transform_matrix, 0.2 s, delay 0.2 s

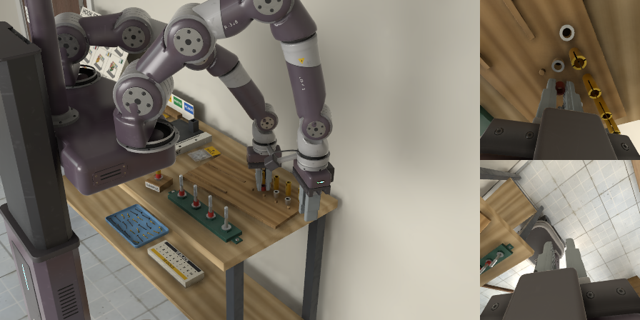R 320 -419 979, 0 1 -100, -34 -94 0, 20. L 491 -53 787, 0 0 -100, 86 -51 0, 15. Base. Camera -435 -1180 1749, 51 69 -52, 80 -60 0
right matrix: 0.940 -0.341 -0.004 0.320 -0.341 -0.940 0.006 -0.419 -0.006 -0.004 -1.000 0.979; gripper: 0.020
left matrix: 0.506 0.862 0.003 0.491 0.862 -0.506 0.003 -0.053 0.004 0.001 -1.000 0.787; gripper: 0.015
base: 0.000 0.000 0.000

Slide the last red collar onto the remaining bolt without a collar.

right matrix: 0.940 -0.341 -0.004 0.319 -0.341 -0.940 0.006 -0.420 -0.006 -0.004 -1.000 0.979
left matrix: 0.506 0.862 0.000 0.448 0.862 -0.506 0.005 -0.069 0.005 -0.003 -1.000 0.842; gripper: 0.000
